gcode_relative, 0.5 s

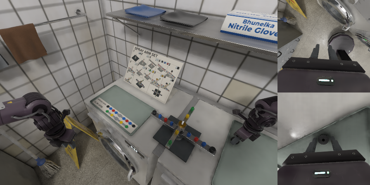R 513 -479 25, 0 0 -100, 57 -82 0, 49. L 366 369 79, -1 -1 -100, -5 -100 1, 30. Base. Camera 138 9 677, 72 8 -69, 11 -99 0

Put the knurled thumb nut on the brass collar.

T1 G91 G1 X-0.7 Y-0.1 Z-6.7 A0.0 B0.2 C0.0 S8.9
